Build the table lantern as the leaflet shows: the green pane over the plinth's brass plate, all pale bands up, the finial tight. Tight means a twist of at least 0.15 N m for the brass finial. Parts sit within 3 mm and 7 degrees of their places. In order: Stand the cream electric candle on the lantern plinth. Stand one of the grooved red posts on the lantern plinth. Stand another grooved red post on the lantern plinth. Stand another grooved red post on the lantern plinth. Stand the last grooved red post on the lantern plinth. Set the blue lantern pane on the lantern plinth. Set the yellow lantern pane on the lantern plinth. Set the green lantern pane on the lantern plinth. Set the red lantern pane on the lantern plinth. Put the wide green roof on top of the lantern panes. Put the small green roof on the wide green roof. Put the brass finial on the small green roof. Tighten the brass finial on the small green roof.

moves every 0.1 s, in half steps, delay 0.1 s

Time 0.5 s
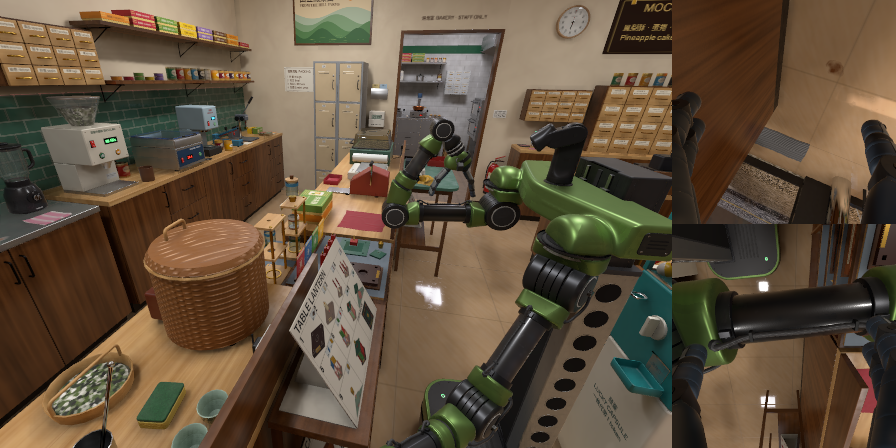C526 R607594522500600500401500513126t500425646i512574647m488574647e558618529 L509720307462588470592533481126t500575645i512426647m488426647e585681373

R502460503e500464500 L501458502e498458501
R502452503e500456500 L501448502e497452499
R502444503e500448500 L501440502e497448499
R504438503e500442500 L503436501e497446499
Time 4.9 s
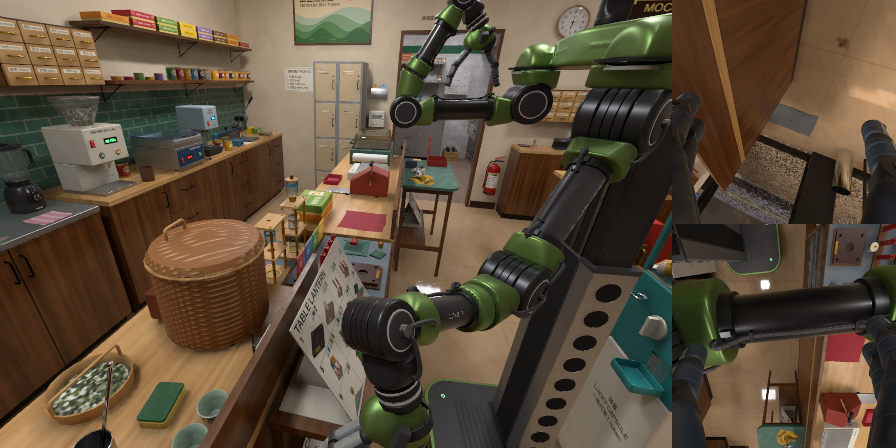C526 R607501522500600500401500513126t500425646i512574647m488574647e558525529 L509627307462588470592533481126t500575645i512426647m488426647e585588373

hold
hold
hold
R504494503t500501500i500499500m500499500 L503494501t500499500i500501500m500501500
R505472504t500509500i500491500m500491500 L504484503t500491500i500509500m500509500
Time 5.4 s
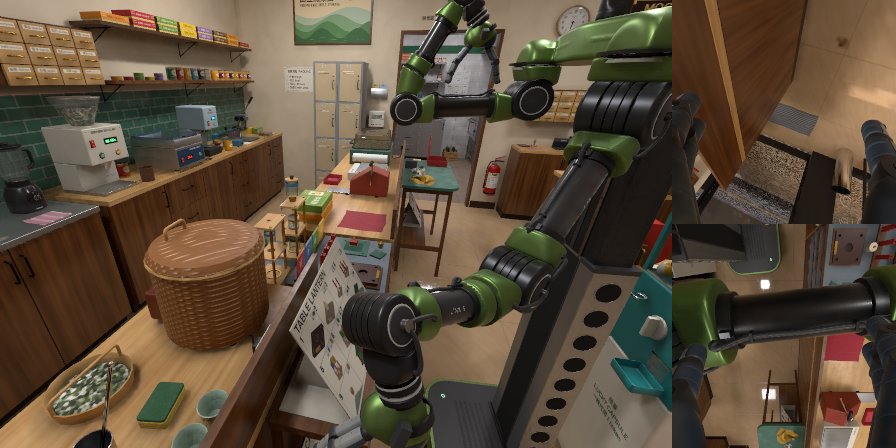C526 R607499522500600500401500513126t500425646i512574647m488574647e558523529 L509626307462588470592533481126t500575645i512426647m488426647e585585373

R503450505500500496500t500512500i500488500m500488500 L504472503t500488500i500512500m500512500
R497450506498498471500t500511499i500489499m500489499 L504456503498500501500t500489500i500511500m500511500
R490468508497496442500t500510499i500490499m500490499 L503446505497500504500t500489500i500511500m500511500
R480492509496494415500t500511500i500489500m500489500 L503448514492498518500t500489500i500511500m500511500
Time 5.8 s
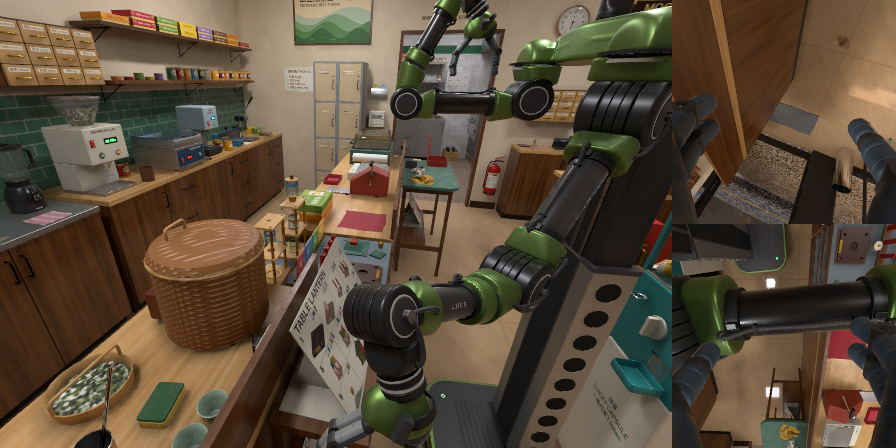C526 R607493522508600500401508513105t500438646i512560647m488560647e558518529 L509621307462588470592534481106t500562646i512439647m488439647e585585373

R472508511497492401500t500512500i500488500m500488500 L506454527485498534500t500489500i500511500m500511500
R468518513499488395500t500512500i500488500m500488500 L512464542481496545500t500489500i500511500m500511500
R472524516502484393500t500502500i500499500m500499500 L517466555481494552500t500489500i500511500m500511500
R472530516506480396500t500508500i500494500m500494500 L520470564485492556500t500500499i500500499m500500499
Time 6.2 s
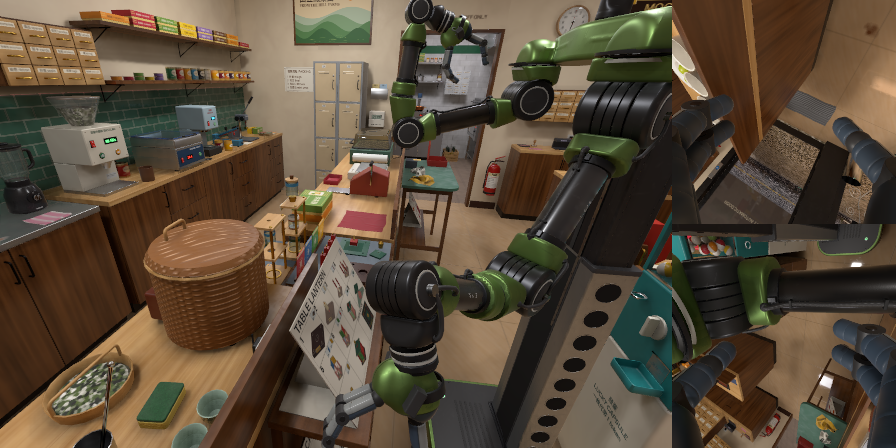C526 R603493524559580500420559508077t500452645i512546646m488546646e561540526 L509614311448577463585548479078t500548646i512453647m488453647e591591378

R470536517509476397500t500504500i500496500m500496500 L521472571489490559500t500493500i500505500m500505500
R464542518510470398500t500505500i500495500m500495500 L520474576496490559500t500497500i500503500m500503500
R460548518511464400500t500506500i500496500m500496500 L519478579503488558500t500495500i500505500m500505500
R460550518513460401500t500514498i500489499m500489499 L517480584509488557500t500494500i500505500m500505500
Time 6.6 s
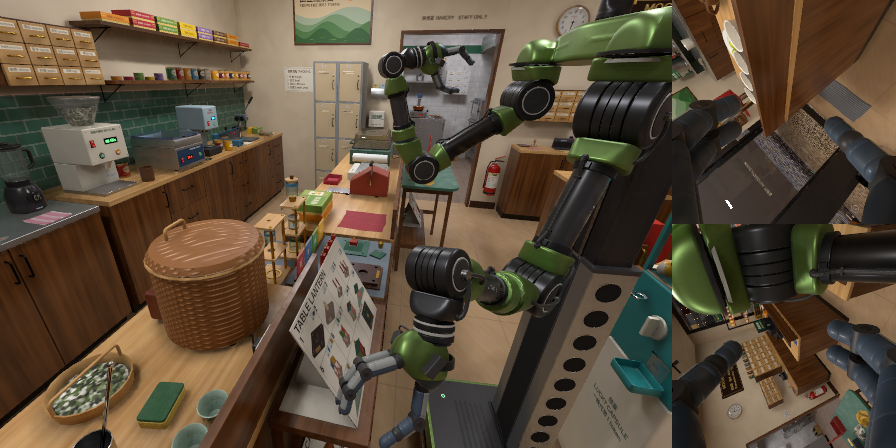C526 R598498527593533514466594503069t500457646i512543647m488543647e575570519 L512609322429554456567572480068t500543646i512458647m488458647e606601389

R462552519514458403500t500503500i500497500m500497500 L518482586515486556500t500485498i500512499m500512499
R465552519514458403500t500496500i500502500m500502500 L519480588520484553500t500497500i500503500m500503500
R466554521513456404500 L518480591528484551500t500504500i500498500m500498500
R465556524511454405500 L518482591533486548500
